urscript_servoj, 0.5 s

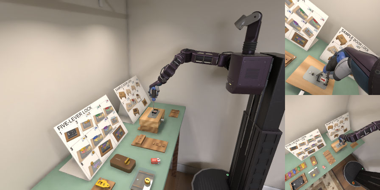R joints 97 19 -109 90 59 -68 99, 587 -7 236, 1 11 -99, 97 -26 -2, 20, tips 11 20 104, 20 53 105, 5 53 105, -8 36 47, -18 35 43. Torso joints 763. Base. Camera 479 1021 652, 16 -92 -37, -99 -17 -2
servoj([1.6970, 0.3260, -1.8995, 1.5660, 1.0273, -1.1935, 1.7246])
rq_move(191)
set_thumb([0.011, 0.020, 0.104])
set_index([0.020, 0.053, 0.105])
set_middle([0.005, 0.053, 0.105])
set_ring([-0.008, 0.036, 0.047])
set_little([-0.018, 0.035, 0.043])
set_torso([0.763])
set_base([0.000, 0.000, 0.0000])

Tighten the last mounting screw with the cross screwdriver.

servoj([1.7995, 0.2394, -2.0429, 1.5417, 1.1328, -1.2102, 1.9225])
rq_move(239)
set_thumb([0.013, 0.036, 0.100])
set_index([0.018, 0.041, 0.101])
set_middle([0.005, 0.044, 0.101])
set_ring([-0.008, 0.035, 0.047])
set_little([-0.018, 0.034, 0.043])
set_torso([0.766])
set_base([0.000, 0.000, 0.0003])
